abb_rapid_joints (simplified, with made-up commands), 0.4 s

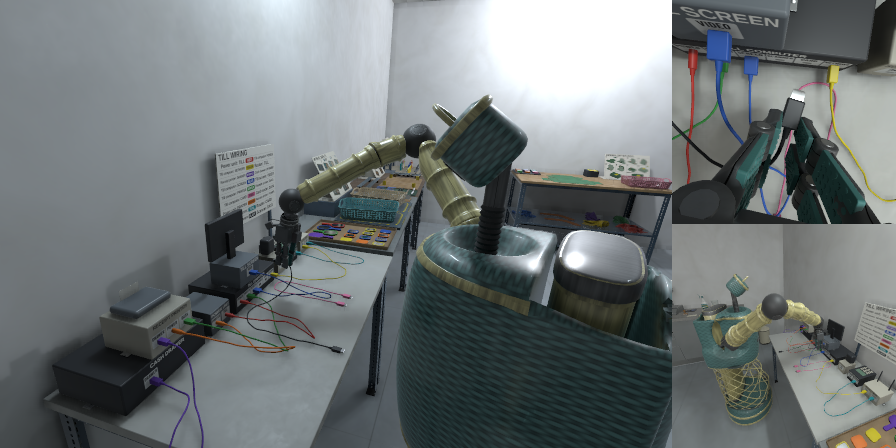R joints 134 29 43 107 -65 -57 49, 746 -117 947, 17 1 -99, 15 -99 1, 16. Torso joints 520. Base. Camera -106 699 1474, 58 -76 -31, -79 -61 2
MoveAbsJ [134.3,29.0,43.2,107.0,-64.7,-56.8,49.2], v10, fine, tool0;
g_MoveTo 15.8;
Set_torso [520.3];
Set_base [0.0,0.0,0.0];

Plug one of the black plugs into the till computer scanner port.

MoveAbsJ [126.7,27.5,43.1,104.9,-70.6,-50.1,41.6], v300, fine, tool0;
g_MoveTo 0.1;
